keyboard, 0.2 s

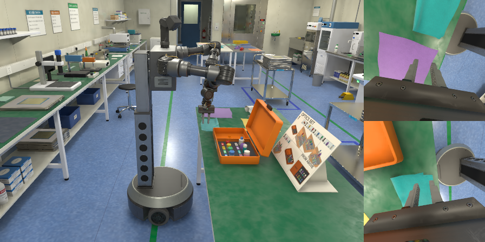R 178 718 1838, 0 100 0, -100 0 -3, 26. L 228 642 2130, 0 100 0, -100 0 0, 32. Base. Camera 784, 0 36 93, 100 -1 0

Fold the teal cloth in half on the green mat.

R> a12 f24 s1 e1
